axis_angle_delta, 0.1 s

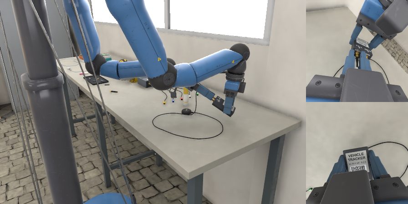R 528 -243 68, -5 9 -99, -82 -58 -1, 55. L 494 -172 106, 50 -71 -50, -72 -66 22, 14. Base. Camera -197 -911 477, 45 81 -37, 86 -50 -4

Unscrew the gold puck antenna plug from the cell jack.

right position: 0.0 0.0 0.0; gripper: 4.5
left position: 0.0 0.0 0.0; rotation: 0.49 -0.71 -0.50 27.4
base: 0.0 0.0 0.0
